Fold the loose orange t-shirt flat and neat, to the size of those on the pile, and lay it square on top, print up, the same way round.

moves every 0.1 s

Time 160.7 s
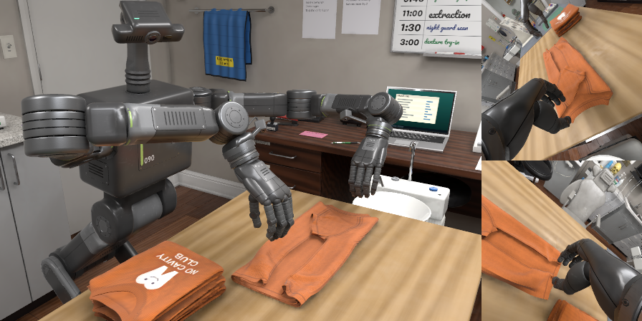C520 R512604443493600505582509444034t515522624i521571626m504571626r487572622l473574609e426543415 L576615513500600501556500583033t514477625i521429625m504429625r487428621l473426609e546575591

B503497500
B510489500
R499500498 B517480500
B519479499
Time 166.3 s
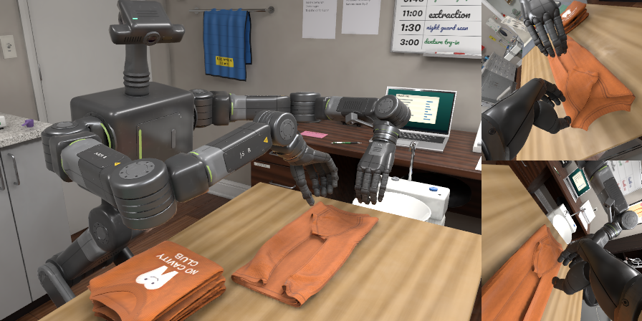C520 R540606482526596489553496585034t515522624i521571626m504571626r487572622l473574609e458573417 L578615503500600500556500583033t514477625i521429625m504429625r487428621l473426609e547575580

R475504509509503519500
R478500508507502516500
R482500507506501513500
R485499506505501510500
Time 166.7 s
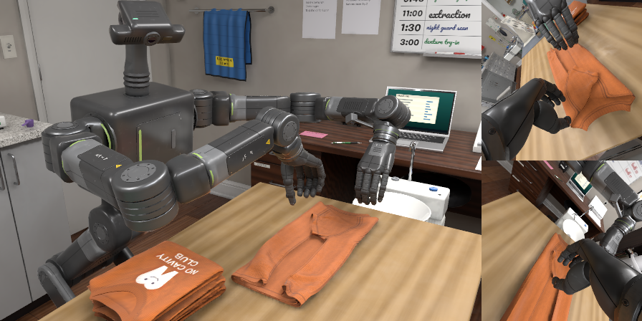C520 R531607486504600498556499583034t515522624i521571626m504571626r487572622l473574609e458574417 L578615503500600501556500583033t514477625i521429625m504429625r487428621l473426609e547575580

R490499504503501506500
R494499501501500503500
R497499500
hold
hold
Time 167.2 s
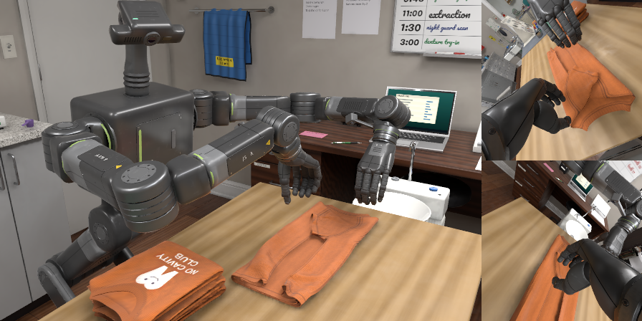C520 R529607487500600500556500583034t515522624i521571626m504571626r487572622l473574609e458575418 L578615503500600500556500583033t514477625i521429625m504429625r487428621l473426609e547575580

R505499509 L498501500
R512500519 L498503499
R517501527 L499505499
R519503529 L499505499
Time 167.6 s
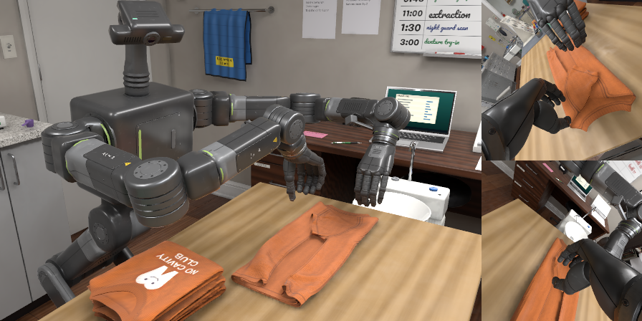C520 R533607493500600500556500583034t515522624i521571626m504571626r487572622l473574609e464574423 L578616503500600500556500583033t514477625i521429625m504429625r487428621l473426609e547576580

R520505530 L499506499
R519507531 L498506499
R519509531500501500500 L498507498
R518512530e518497529 L498507498
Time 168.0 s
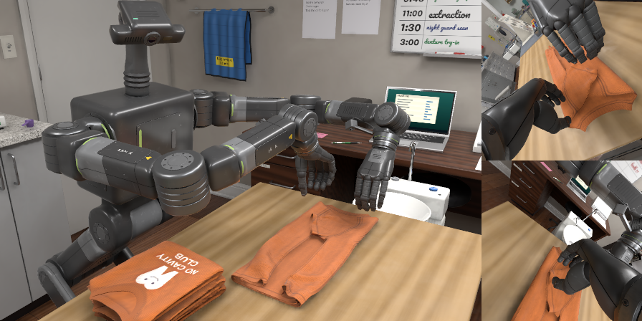C520 R542610506499600500556500583034t515522624i521571626m504571626r487572622l473574609e472575435 L578620502500600501556499583033t514477625i521429625m504429625r487428621l473426609e547577580

R517513527e514490526 L499508499
R515514523e512487524 L499508499
R513517520e510496522 L498506499
R510522516e508508519 L498506499
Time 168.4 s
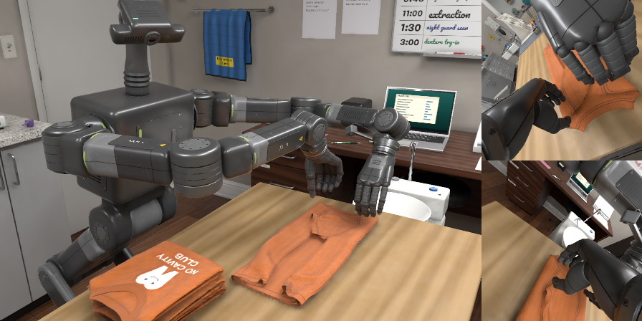C520 R549617516499600500557501582034t515522624i521571626m504571626r487572622l473574609e478572445 L578623502500600501556500583033t514477625i521429625m504429625r487428621l473426609e547579579

R507523512e507513516 L499505499
R505521509 L499503498
R502512506 L498502499
hold
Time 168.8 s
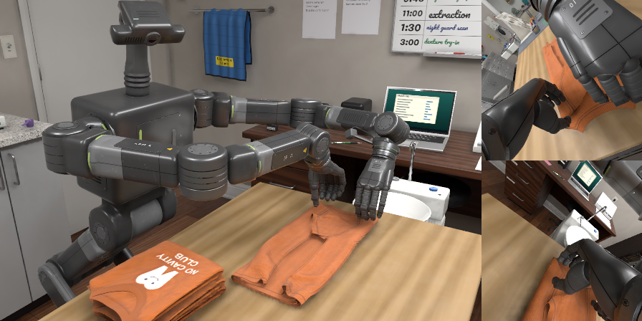C520 R552625520499600500557500582034t515522624i521571626m504571626r487572622l473574609e480576449 L578625501500600501556500583033t514477625i521429625m504429625r487428621l473426609e547580579

hold
hold
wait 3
L498498499
hold
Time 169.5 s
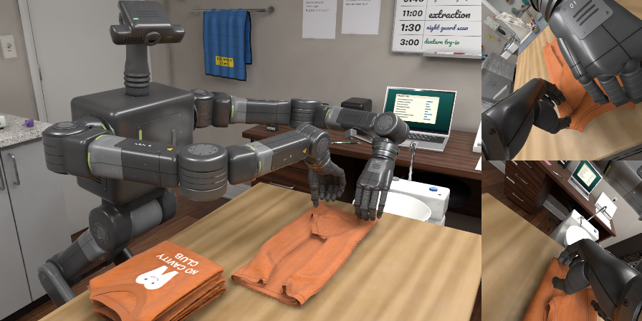C520 R552625520500600500557500582034t515522624i521571626m504571626r487572622l473574609e479576449 L578625501500600501556500583033t514477625i521429625m504429625r487428621l473426609e547580579

hold
hold
R499499499 L499499500
R499502499 L499502500499500500500
R498505499501499500500 L500505500
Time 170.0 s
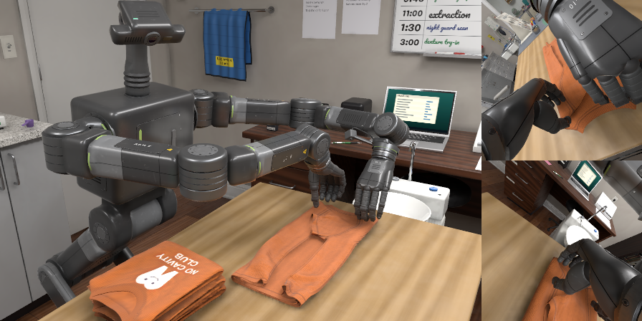C520 R552626520500600500557500582034t515522624i521571626m504571626r487572622l473574609e479576449 L578626501500600500556500583033t514477625i521429625m504429625r487428621l473426609e547580579

R498507499 L499507500
R499506500 L499506500
R499505500 L498505500
R498504500 L499504500
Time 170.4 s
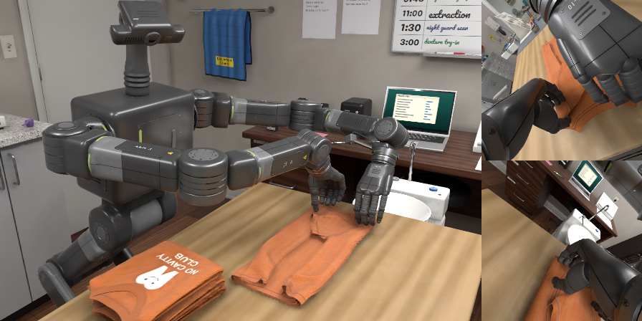C520 R552629520500600501556500583034t515522624i521571626m504571626r487572622l473574609e479579449 L578629501500600500556500583033t514477625i521429625m504429625r487428621l473426609e547581579

R498504500 L499503500
R498503500 L499502500
R499502500 L498502500
R499502500 L498502500
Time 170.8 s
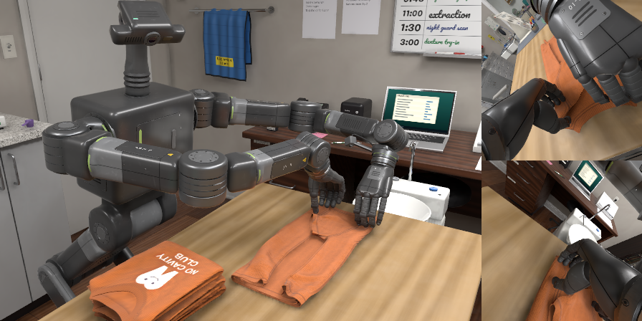C520 R552630520500600501556500583034t515522624i521571626m504571626r487572622l473574609e479580449 L578630501500600499556501583033t514477625i521429625m504429625r487428621l473426609e547582579

R498503500 L499503500
L499503500
R499502499i500501500
hold
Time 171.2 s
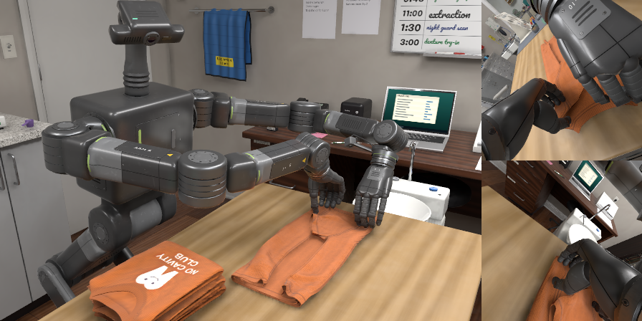C520 R551630520500600501556499583034t515522624i521571626m504571626r487572622l473574609e479580450 L578630501500600499556501583033t514477625i521429625m504429625r487428621l473426609e546583579

Li501500501
Lm500499501
Lm500498501
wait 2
R498502499t500505500i500495500m500494500r500495500l500495500 L498503500t501494500i500506500m500504500r500505500l500505500
R497502498 L497503498
R497502496i500495500m500494500r500495500l500495500 L497503497i500506500m500505500r500505500
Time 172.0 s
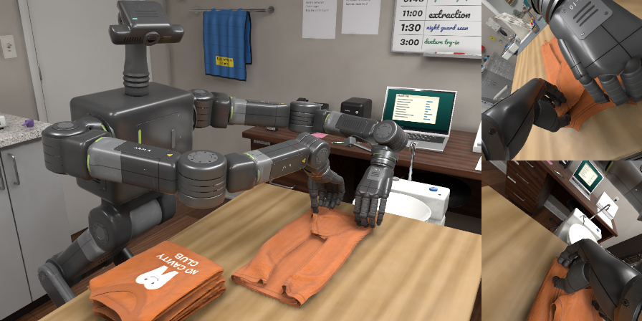C520 R551630519500600501556500583027t515525624i521567625m504566626r487567622l473570609e479580449 L577630500500600499556501583024t515473625i521434626m504433625r487433621l473431609e547583579

R497502496t500505500i500495500m500494500r500495500l500495500 L497503497t500495500i500507500m500504501r500505500l500505500
R497502496t500504500i500495500m500494500r500495500l500495500 L497502498t500495500i500506500m500504501r500505500l500505500
R496502496t500504500i500494500m500494499r500495500l500495500 L496503497t500495500i500506500m500504501r500505500l500505500
R496502496t500505500i500494500m500494499r500495500l500495500 L496503497t500495500i500507500m500505500r500505500l500505500
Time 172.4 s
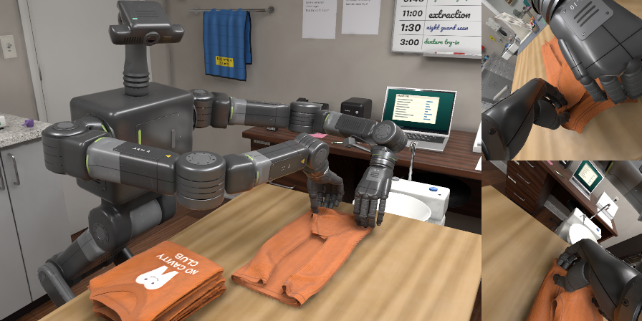C520 R550630518500600501556499583016t515530624i521562626m504560625r487562622l472564609e479580448 L576630499500600499556501583013t515468625i521440626m504439625r487438621l472436609e547583578

R496502496i500494500m500494500r500495500l500495500 L496503497t500495500i500507500m500505500r500505500l500505500
R497503496t500504500i500494500r500495500l500496500 L497502497t500494499i500507499m500505500r500505500l500506500
R497503495t500504500i500493500m500495500r500495500l500495500 L496503497t500494499i500507499m500505500r500505500l500506500
R496502495t500505500i500492499m500494499r500495500l500495500 L496503497t500494500i500507499m500504500r500505500l500506500
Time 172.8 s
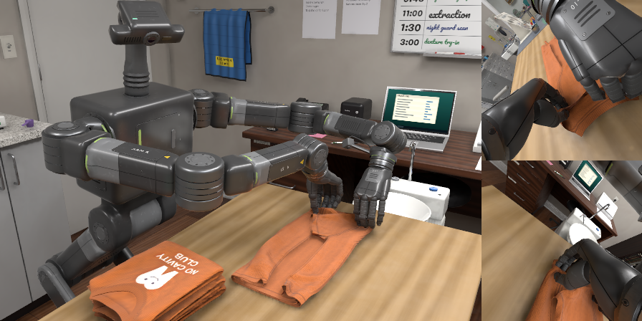C520 R550630517500600501556499583008t515533625i521557627m504555626r487555622l472558609e478580446 L575630498500600499556501583002t515463625i521447626m504446625r487444622l472443609e547583578

R496503495499500500500t500505500m500493499r500495500l500495500 L496502497m500504500r500505500l500506500
R496503496t500506500i500497499m500493499r500494500l500495500 Lt500497499i500505498m500504500r500505500l500506500
Rt500507499m500494499r500494500l500495500 Lt500498499i500504499m500504501r500505500l500505500
Rt501510497i499492498m500496498l500494500 L498503499m500505500r500505500
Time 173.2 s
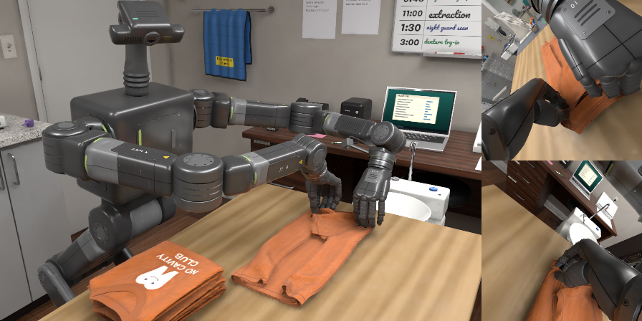C520 R549630516500600501556499583003t515536625i522556627m504552627r487549622l472552609e478580445 L575630497500600499556501583000t515465626i522450625m504450626r487451622l472450610e547583577

R498503498t503524491i498483494m501492495 Lt500494499i499501500m500500499
Rt505535483i497476490m501488493 Lt502480494i499507497m500503498
Rt505538480i498476489m501487493 Lt503466486i498514493m500506496
L499502500t505459479i498520490m501509495
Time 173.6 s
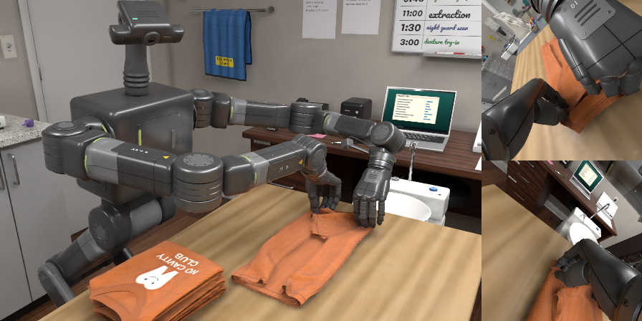C520 R549630516500600501556499583000t515537625i522553626m503552626r487547622l472548609e477580445 L575630497500600499556501583000t515462625i521449626m504450625r487453622l472451610e547583577

hold
Ri498476489
R499502498i498476489
hold
Lm499510495
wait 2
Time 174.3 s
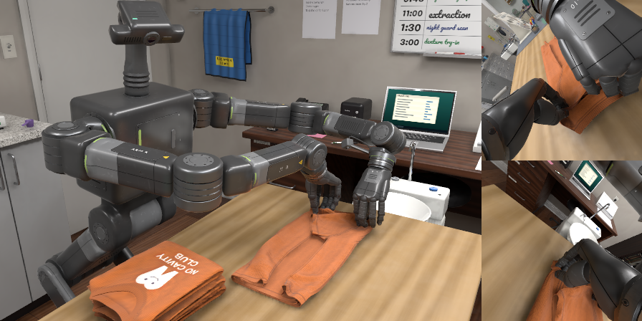C520 R549630516500600501556499583000t514538625i521553627m503552626r487547622l472548609e477580445 L575630497500600499556501583000t515461625i521449626m506450625r487453622l472451610e547583577

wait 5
R497495496501500499500 L498495498501500499500
R496487493 L496487496503500499500
R494478491502501498500 L494478493504500498500
R492472490502501498500 L492472491504500498500
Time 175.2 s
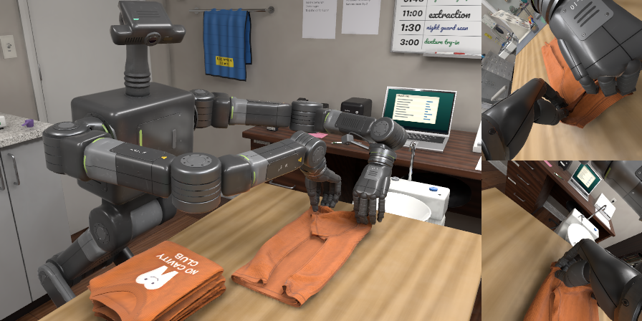C520 R548626514501600502556498583000t514538625i521553626m503552626r487547622l472548609e476579442 L574626496501600503556497583000t515461625i521448626m505450625r487453622l472451610e547581576

R490470489503500498500 L490469489503500497500
R489469487503500498500 L489469487503500498500
R488469485503500498500e489488481 L488469484503500498500
R487469482503500498500e487487479 L487469481503500498500
